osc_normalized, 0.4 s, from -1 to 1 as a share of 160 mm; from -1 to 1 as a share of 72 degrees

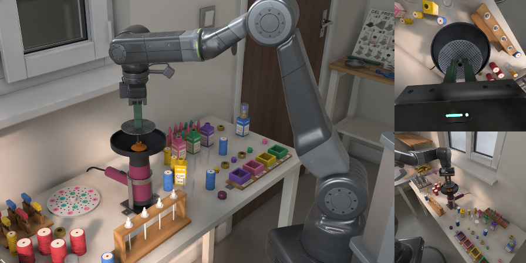R 406 431 278, 0 -1 -100, -99 11 0, 15. Base. Camera -715 583 831, 85 -24 -46, -26 -96 2

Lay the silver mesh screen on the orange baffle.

[-0.001, 0.005, -0.032, 0.000, 0.000, 0.000, 1.00, 0.000, 0.000, 0.000]
